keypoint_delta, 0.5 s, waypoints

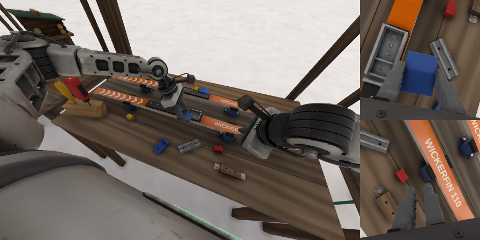R 192 325 202, -3 87 50, 58 -39 72, 13. L 18 380 333, 43 89 -13, -25 -2 -97, 43. Base. Head 23 52. Camera 517, 0 78 62, 100 0 0

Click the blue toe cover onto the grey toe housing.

R500500500 L526496503505495504510492475 B500500500
